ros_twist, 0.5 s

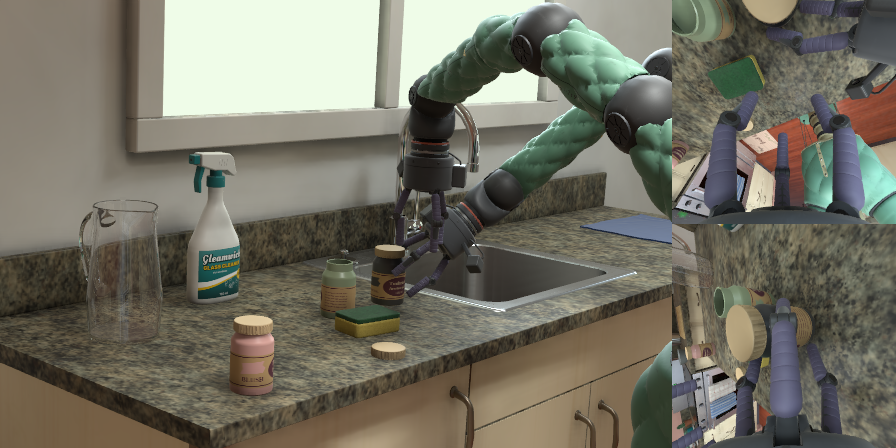R 720 -44 65, 45 62 -64, 52 -77 -38, 68. L 625 14 149, 0 0 -100, 0 -100 0, 68. Camera -488 1496 511, 65 -74 -18, -74 -67 5

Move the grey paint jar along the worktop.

right_twist: {linear: {x: -0.098, y: -0.012, z: -0.027}, angular: {x: 0.00, y: 0.01, z: 0.21}}
right_gripper: {position: 0.058}
left_twist: {linear: {x: 0.029, y: -0.041, z: 0.000}, angular: {x: 0.00, y: 0.00, z: 0.00}}
left_gripper: {position: 0.068}
